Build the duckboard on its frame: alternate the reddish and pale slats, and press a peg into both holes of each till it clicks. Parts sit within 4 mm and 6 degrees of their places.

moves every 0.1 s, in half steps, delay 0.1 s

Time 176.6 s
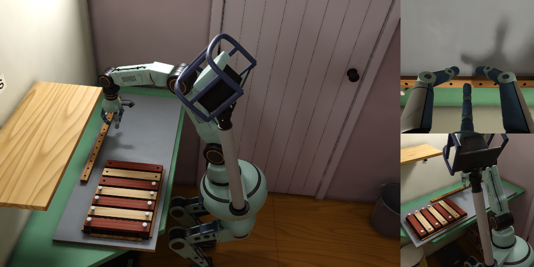C541 R415796603500600500444501417036t500474647i523513646m477513647e492715573

R444506590
R451508582
R460508564
R474508542
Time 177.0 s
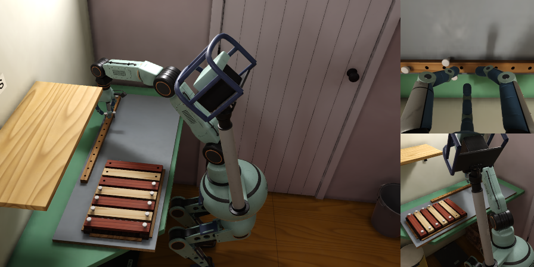C541 R405797620500600500444500417036t500474647i523513646m477513647e482724582

R484510522
R494506508
R499504503
hold
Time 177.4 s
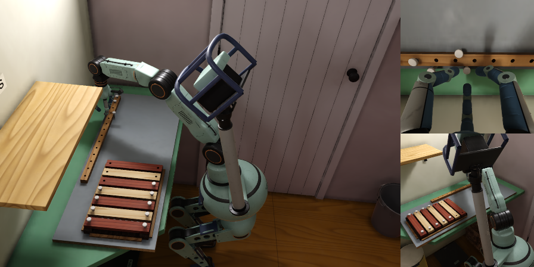C541 R401799627500600500444500417036t500474647i523513646m477513647e478729586

hold
hold
R500514500t500506500i497498501m505497500
R502526499500498500500
R502526499t500506500i496498501
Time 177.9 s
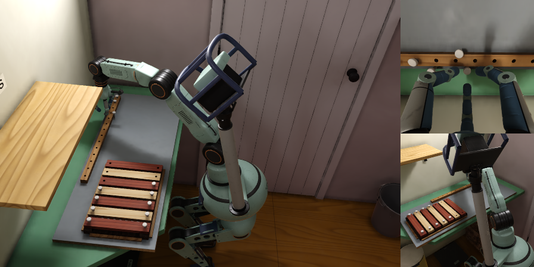C541 R401800627500600501444500417035t500475647i522513646m478513647e478729586

R500516500t500506500i495497500m505497500
R500508500t500506500i495497500m505497500
Rt500506500i494497500m505497500
Rt500506500i495497500m505497500
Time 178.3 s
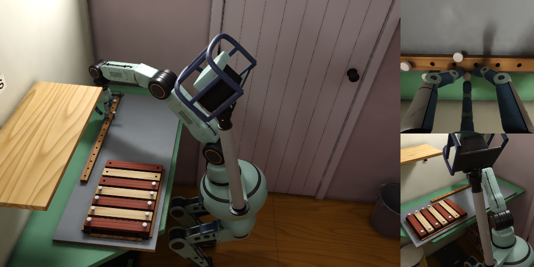C541 R401804627500600501445500417019t500484647i517510647m485508647e477729586

R500500500t500506500i494497500m505497500
Rt500502499i498498499m502499499
Rt500506497i491495495m508495495
Rt500511493i485491490m515492490
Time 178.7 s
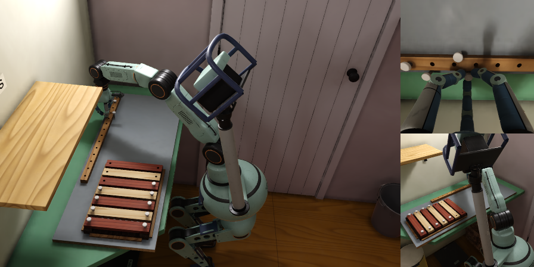C541 R401804627500600501445500417013t500487647i514508648m487507648e477729586

Rt500514492i481489488m519490488
hold
R500490500i482490489m518491489
R500480500
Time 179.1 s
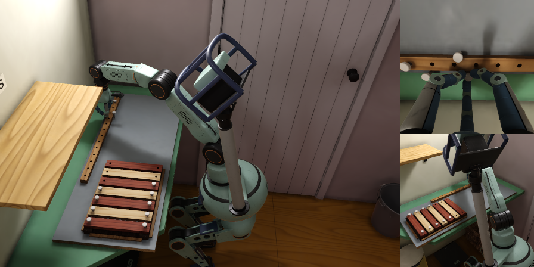C541 R401804627500600501445500417010t500489646i513507647m488506646e477729586

R500468500
R501462496
R508468472
R516478446
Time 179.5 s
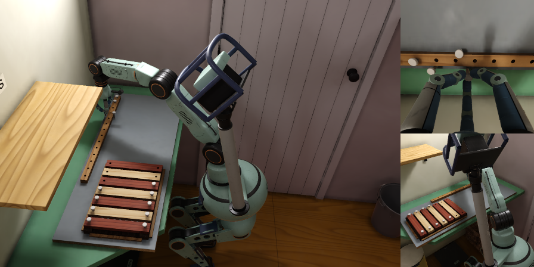C541 R401798626500600501445500417010t500489646i513507647m488506646e478728585

R523484423
R525490410
R527494403
R527496403
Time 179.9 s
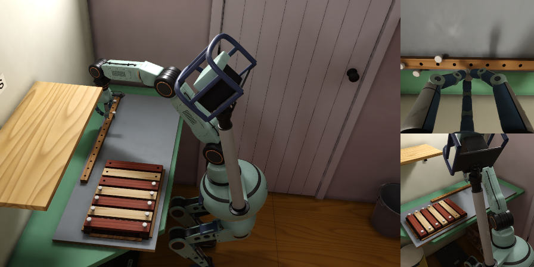C541 R405794611499600501445500417010t500489646i513507647m488506646e485720577

R527496404
R526494407
R527494404
R527496404
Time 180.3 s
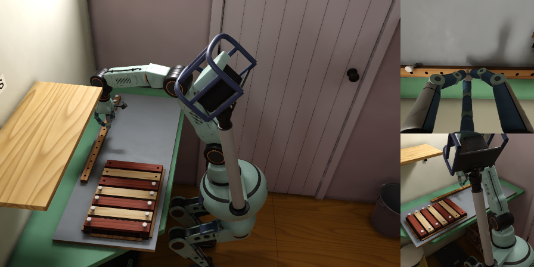C541 R412793587499600501445500417010t500489646i513507647m488506646e496711566

R527496404
R527496404i481491489
R527496404
R527496404
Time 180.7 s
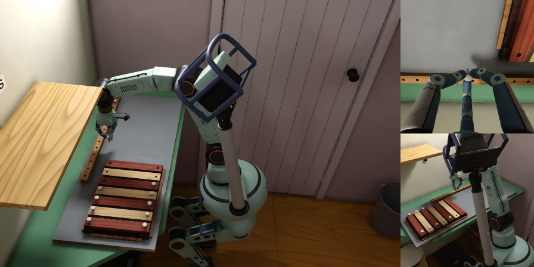C541 R418792565499600501445500417010t500489646i513508647m488506646e504708561

R527496403
R525494403
R518496403
R509496402
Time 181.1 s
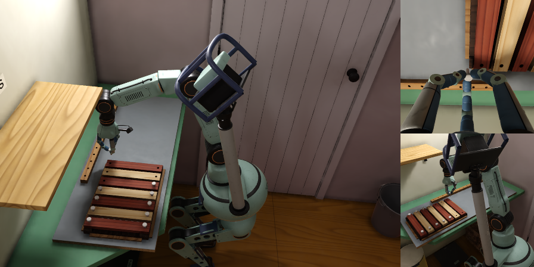C541 R423791546499600501445500417010t500489646i513508647m488506646e507706559

R497496402
R487496405
R483498417
R484502432
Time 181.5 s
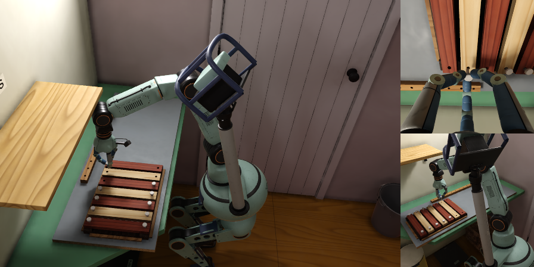C541 R422790523499600501445500417010t500489646i513508647m488506646e501709553

R488506458
R493508479
R497506491
Rt500512494m519492489
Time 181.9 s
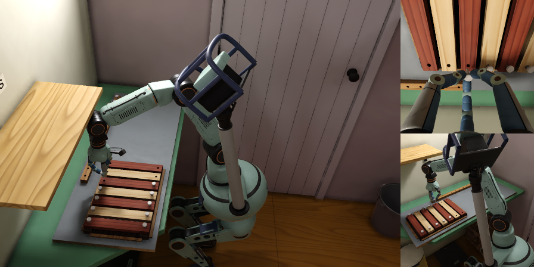C541 R420791514500600500445500417010t500489646i513508647m488506646e498711551

R500502500
hold
hold
hold
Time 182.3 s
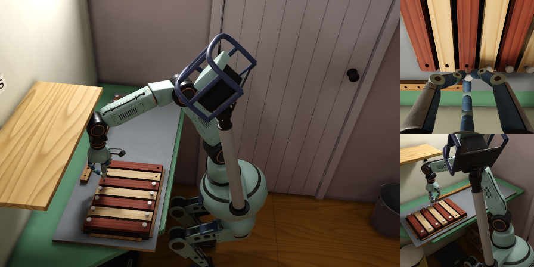C541 R420792514499600500445500417010t500489646i513508647m488507646e498711550

R501508502497502497500
R501516504494502496500
R499522504495500497500
R501522502
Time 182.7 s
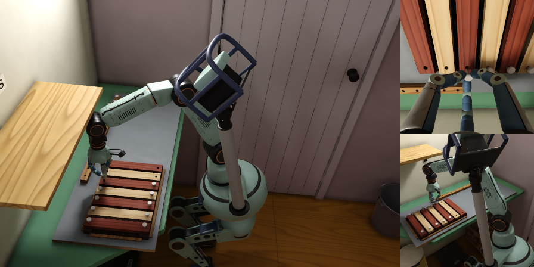C541 R420794515501600497444499417010t500489646i513508647m488507646e497712551

R500522500
R500520500
R500518500
R500516500
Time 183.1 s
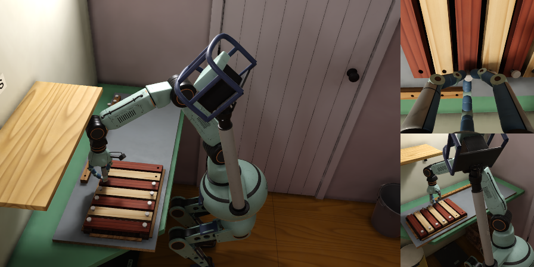C541 R420799515501600497444498417010t500489646i513508647m488507646e496712551

R500512500
hold
hold
Rt500509495i485493492m514494492
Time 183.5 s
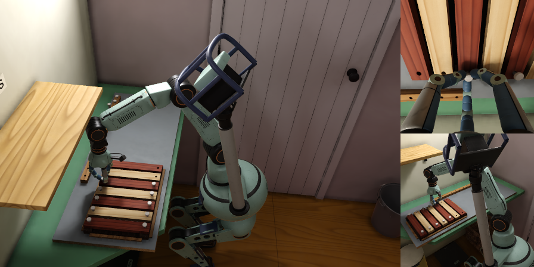C541 R420800515501600497444498417011t500489646i513508647m488507646e496712550

R500502500t500503499i495498498m505498498
Rt500499500i501500500m499500500
Rt500497500i503501500m498501500
Rt500495500i504502500m496502500
Rt500485500i511506500m489506500
Ri509505500m489507500
Rt500491500i505503500m493504500
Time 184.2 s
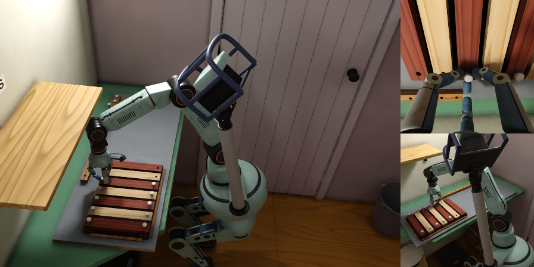C541 R420800515501600497444498417022t500482646i518510647m483509647e496712550

Rt500498500m498501500
hold
hold
R500496500m501500500
R500492500
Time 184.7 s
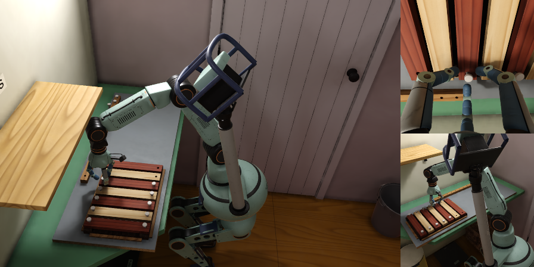C541 R420800515501600497444498417037t500474646i523513647m477513647e496712550

R500486500
R499478503
R497472518
R496472539
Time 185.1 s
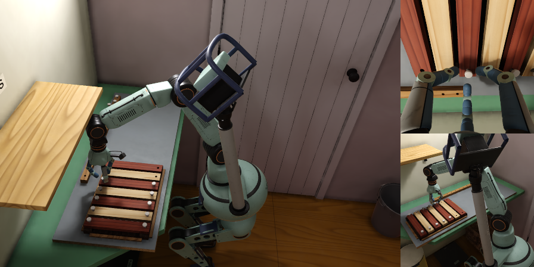C541 R420796516501600497444498417037t500474646i523513647m477513647e497711551

R496482569
R492494591502500499500
R491500600
R491504600
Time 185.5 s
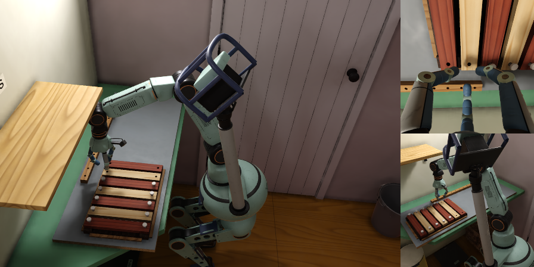C541 R419793534502600497444499417037t500474646i523513647m477513647e500710556

R490504602503500501500
R491504600
R491504600
R491504600503500501500
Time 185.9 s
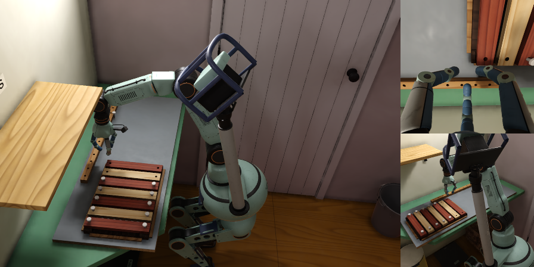C541 R417794557501600498444499417037t500474646i523513647m477513647e500709560

R492504602
R492504602
R491504600503500501500
R490504602
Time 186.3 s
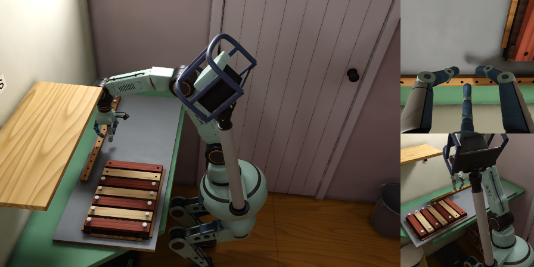C541 R415795577501600498444499417037t500474646i523513647m477513647e498710564

R491504600
R491504600503500501500
R492504602
R492504602
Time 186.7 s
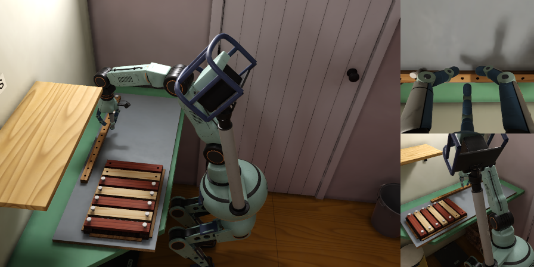C541 R413796599500600499444499417037t500474646i523513647m477513647e494713570

R492504602503500501500
R491506598
R492506585
R494508570
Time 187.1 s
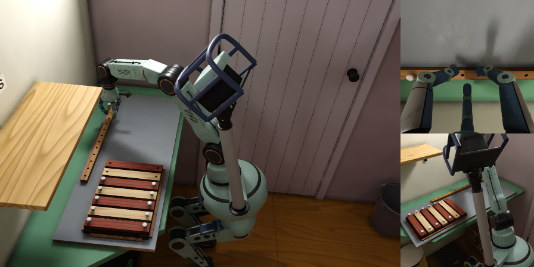C541 R411797621500600499444499417037t500474646i523513647m477513647e488719579

R496510546
R498510526
R499506509
R501504502502500499500
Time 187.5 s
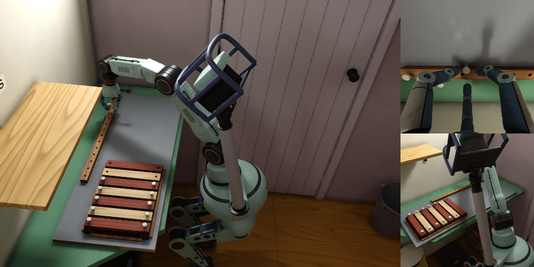C541 R411799630500600500444500417037t500474646i523513647m477513647e484723585

hold
hold
hold
R502514499t500505500i495497500m504497500
R502526499
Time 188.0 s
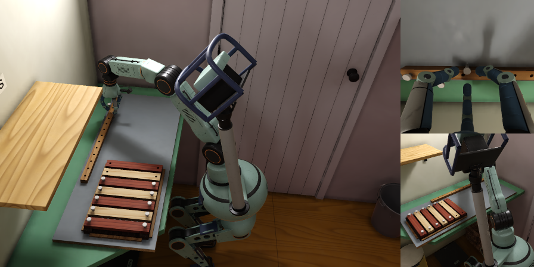C541 R411799630500600501445500417036t500474646i523513647m478513647e484723584

R500524500t500505500i495497500m504497500
R500516500t500505500i495497500m504498500
R500508500t500505500i495497500m504498500
R500504500t500505500i495497500m504498500
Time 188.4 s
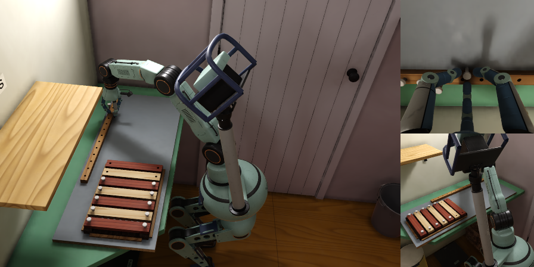C541 R411804630500600500445500417025t500480646i518510647m482510647e484723585

Rt500505500i495497499m505498500
Rt500505500i495497499m505498500
Rt500505500i495497500m505497500
Rt500501499i498499499m501499499
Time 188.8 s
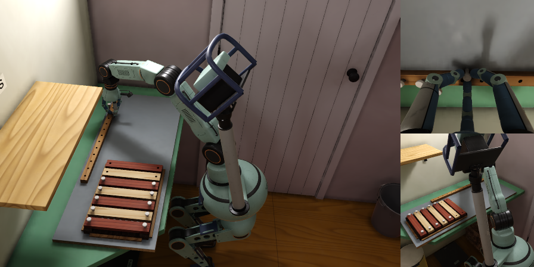C541 R411804630500600501445500417014t500485647i513508647m486508647e484723585

Rt500506497i492495495m508495495
Rt500511494i485491490m514491491
R500498500t500514492i482489488m518490489
R500490500i483490489
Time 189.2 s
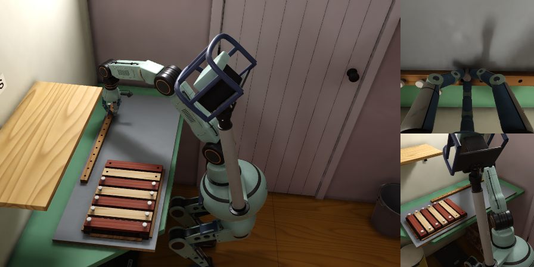C541 R411804630500600501445500417012t500486647i511507646m488507646e484723585

R500480500m517491490
R500468500
R503462495
R515468474
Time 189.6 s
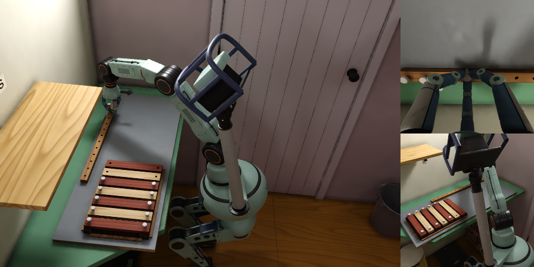C541 R411800630500600501445500417011t500487646i511507646m488507646e484723584

R530476450
R543484427
R551492413
R554494408
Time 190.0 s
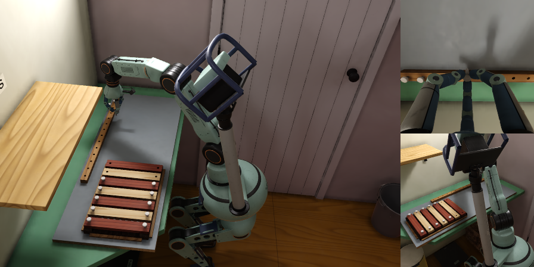C541 R417794620500600501445500417011t500487646i511507646m488507646e492716577

R554496408
R554496408
R552494409
R554494408
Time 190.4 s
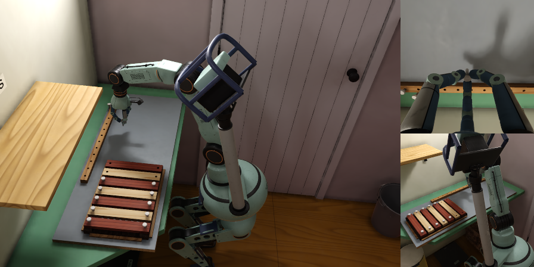C541 R429793600499600501445501417011t500487646i511507646m488507646e506707566

R554496408
R554496408
R554496408
R554496408
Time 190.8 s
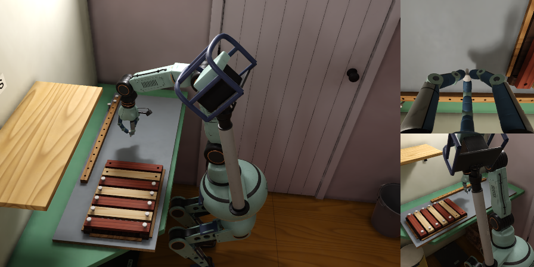C541 R440792579499600501445501417011t500487646i511507646m488507646e521702560

R554494410
R552494409
R552494409
R554496408
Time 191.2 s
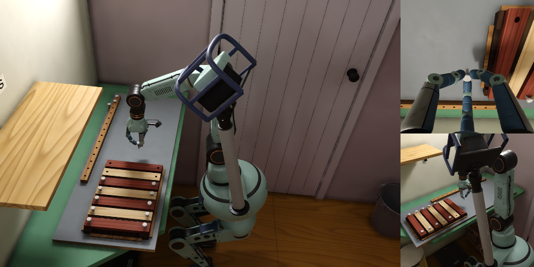C541 R452791559499600501445500417011t500487646i511507646m488507646e535700561

R555496406
R553494406
R552496409
R545498420
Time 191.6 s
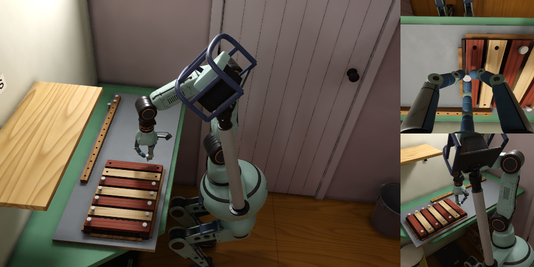C541 R464790539499600501445500417011t500487646i511507646m488507646e541700570

R535502435
R523504456
R511506475
R504506488
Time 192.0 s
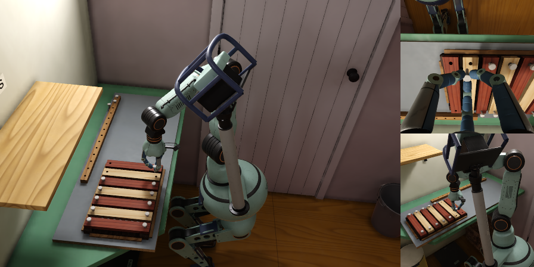C541 R473791525499600500445500417011t500487646i511507646m488507646e539701575

R501504496
hold
hold
R503508501t500512494m517489489
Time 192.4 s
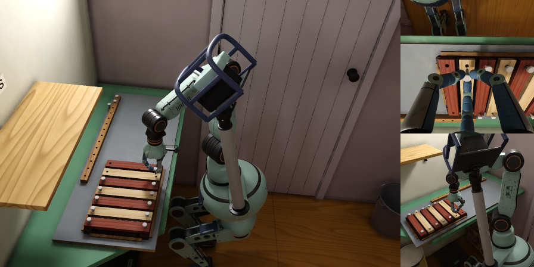C541 R473792523500600500445500417011t500487646i511507646m488507646e538701575

R504518501
R504522501
R500522500t500510495i486492491m514491491
R500520500t500508496i488493493m512493493
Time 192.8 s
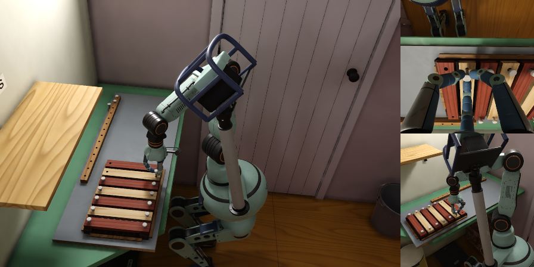C541 R474795523500600500445499417011t500487646i511507646m488507646e537701574

R500520500
R500520500t500509496
R500518500i489493494
R500512500
